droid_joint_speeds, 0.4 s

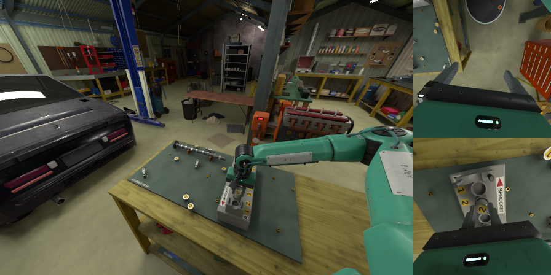R joints 100 57 -114 121 -94 74 -79, 485 -267 140, 1 -1 -100, 60 80 0, 29. L joints 160 55 -116 110 -43 109 -91, 378 297 573, -1 0 -100, -57 82 0, 110. Torso joints 721. Base. Head -16 32. Camera 141 -24 674, 82 -23 -53, -27 -96 0

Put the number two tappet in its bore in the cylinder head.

[-0.04, -0.01, -0.01, -0.01, -0.04, -0.03, 0.01, 1.00, 0.00, 0.00, 0.00, 0.00, 0.00, 0.00, 0.00, 0.00, 0.000, 0.000, 0.000, 0.000, 0.00, 0.00]
